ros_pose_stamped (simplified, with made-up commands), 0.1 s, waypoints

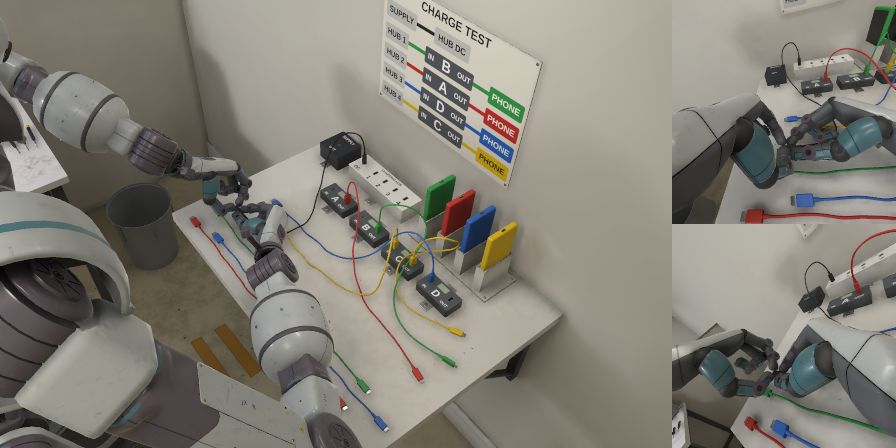R 506 247 840, -21 92 -34, 98 22 -1, 0, tips 24 45 153, 24 71 155, 9 54 83. L 501 276 841, 9 -33 -94, -96 -27 0, 0, tips 26 -45 133, 28 -70 136, 9 -56 78. Base. Camera 73 -696 1882, 41 55 -73, 80 -60 0
right_pose: {position: {x: 0.5056, y: 0.2475, z: 0.8401}, orientation: {x: -0.513, y: -0.637, z: -0.357, w: 0.451}}
right_gripper: {position: 0.0000}
right_thumb: {thumb_x: 0.0240, thumb_y: 0.0453, thumb_z: 0.1532}
right_index: {index_x: 0.0242, index_y: 0.0712, index_z: 0.1550}
right_middle: {middle_x: 0.0088, middle_y: 0.0543, middle_z: 0.0826}
left_pose: {position: {x: 0.5010, y: 0.2763, z: 0.8414}, orientation: {x: 0.784, y: -0.595, z: 0.139, w: 0.106}}
left_gripper: {position: 0.0000}
left_thumb: {thumb_x: 0.0258, thumb_y: -0.0445, thumb_z: 0.1333}
left_index: {index_x: 0.0280, index_y: -0.0701, index_z: 0.1357}
left_middle: {middle_x: 0.0086, middle_y: -0.0560, middle_z: 0.0784}
base: {forward: 0.0000, left: 0.0000, turn_left: 0.000}

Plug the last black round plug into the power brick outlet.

right_pose: {position: {x: 0.5054, y: 0.2475, z: 0.8403}, orientation: {x: -0.513, y: -0.637, z: -0.356, w: 0.452}}
right_thumb: {thumb_x: 0.0284, thumb_y: 0.0587, thumb_z: 0.1490}
right_index: {index_x: 0.0269, index_y: 0.0573, index_z: 0.1506}
right_middle: {middle_x: 0.0088, middle_y: 0.0542, middle_z: 0.0831}
left_pose: {position: {x: 0.5009, y: 0.2766, z: 0.8410}, orientation: {x: 0.785, y: -0.596, z: 0.137, w: 0.105}}
left_gripper: {position: 0.0003}
left_thumb: {thumb_x: 0.0268, thumb_y: -0.0522, thumb_z: 0.1298}
left_index: {index_x: 0.0280, index_y: -0.0628, index_z: 0.1314}
left_middle: {middle_x: 0.0086, middle_y: -0.0560, middle_z: 0.0782}
base: {forward: -0.0001, left: -0.0001, turn_left: 0.000}
